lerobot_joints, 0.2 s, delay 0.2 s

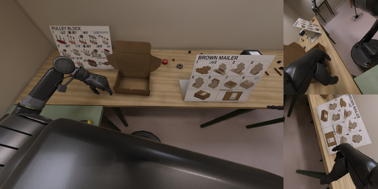R joints 41 90 -57 63 137 -61 -101, 374 -645 128, 21 -17 -96, 61 79 -1, 72, tips 16 -12 123, 15 106 124, 7 43 74, -10 40 66, -21 39 60. L joints -7 57 12 124 93 -88 -51, 281 296 122, -1 0 -100, -18 98 0, 40, tips 15 -9 124, 15 -85 125, 7 -43 74, -10 -40 66, -21 -39 59. Torso joints 368. Base. Head 14 59. Camera 57 18 594, 49 12 -86, 24 -97 0
{"right_j1.pos": 41.4, "right_j2.pos": 89.6, "right_j3.pos": -57.2, "right_j4.pos": 62.6, "right_j5.pos": 136.7, "right_j6.pos": -60.6, "right_j7.pos": -100.8, "right_grip.pos": 75, "right_thumb_x.pos": 15.6, "right_thumb_y.pos": -12.4, "right_thumb_z.pos": 122.6, "right_index_x.pos": 15.3, "right_index_y.pos": 105.6, "right_index_z.pos": 123.7, "right_middle_x.pos": 6.5, "right_middle_y.pos": 43.2, "right_middle_z.pos": 74.0, "right_ring_x.pos": -9.6, "right_ring_y.pos": 40.0, "right_ring_z.pos": 66.2, "right_little_x.pos": -21.5, "right_little_y.pos": 38.8, "right_little_z.pos": 59.7, "left_j1.pos": -6.9, "left_j2.pos": 56.8, "left_j3.pos": 11.6, "left_j4.pos": 124.2, "left_j5.pos": 93.2, "left_j6.pos": -87.9, "left_j7.pos": -51.0, "left_grip.pos": 41, "left_thumb_x.pos": 14.9, "left_thumb_y.pos": -9.2, "left_thumb_z.pos": 124.2, "left_index_x.pos": 15.2, "left_index_y.pos": -84.6, "left_index_z.pos": 125.3, "left_middle_x.pos": 6.6, "left_middle_y.pos": -43.3, "left_middle_z.pos": 74.2, "left_ring_x.pos": -9.6, "left_ring_y.pos": -39.9, "left_ring_z.pos": 65.9, "left_little_x.pos": -21.0, "left_little_y.pos": -39.5, "left_little_z.pos": 59.0, "t1.pos": 368.2, "forward.pos": 0.0, "left.pos": 0.0, "turn_left.pos": 0.0, "pan.pos": 13.6, "tilt.pos": 59.5}

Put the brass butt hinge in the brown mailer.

{"right_j1.pos": 41.4, "right_j2.pos": 89.5, "right_j3.pos": -57.2, "right_j4.pos": 62.3, "right_j5.pos": 136.7, "right_j6.pos": -60.8, "right_j7.pos": -101.0, "right_grip.pos": 75, "right_thumb_x.pos": 15.7, "right_thumb_y.pos": -12.4, "right_thumb_z.pos": 123.1, "right_index_x.pos": 15.4, "right_index_y.pos": 105.4, "right_index_z.pos": 124.1, "right_middle_x.pos": 6.5, "right_middle_y.pos": 43.2, "right_middle_z.pos": 74.2, "right_ring_x.pos": -9.6, "right_ring_y.pos": 40.1, "right_ring_z.pos": 66.2, "right_little_x.pos": -21.2, "right_little_y.pos": 38.6, "right_little_z.pos": 59.0, "left_j1.pos": -6.9, "left_j2.pos": 56.9, "left_j3.pos": 11.5, "left_j4.pos": 124.3, "left_j5.pos": 93.1, "left_j6.pos": -87.8, "left_j7.pos": -50.8, "left_grip.pos": 42, "left_thumb_x.pos": 14.7, "left_thumb_y.pos": -9.0, "left_thumb_z.pos": 124.4, "left_index_x.pos": 15.2, "left_index_y.pos": -84.8, "left_index_z.pos": 125.3, "left_middle_x.pos": 6.6, "left_middle_y.pos": -43.3, "left_middle_z.pos": 74.3, "left_ring_x.pos": -9.7, "left_ring_y.pos": -39.8, "left_ring_z.pos": 65.8, "left_little_x.pos": -20.7, "left_little_y.pos": -39.5, "left_little_z.pos": 59.1, "t1.pos": 368.2, "forward.pos": -10.2, "left.pos": -44.5, "turn_left.pos": 2.9, "pan.pos": 13.7, "tilt.pos": 59.4}
